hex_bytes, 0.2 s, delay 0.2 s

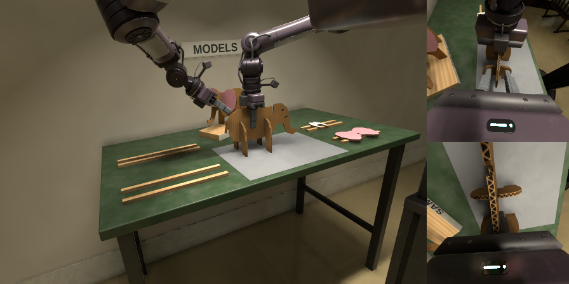R 130 257 856, 0 100 0, 27 0 -96, 6. L 32 186 829, 74 64 21, 27 0 -96, 30. Base. Camera 363, -2 35 94, 100 7 0

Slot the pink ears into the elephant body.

8047FE7FF7FE8027E8FFF7FB8048FB800800800BAA800800800
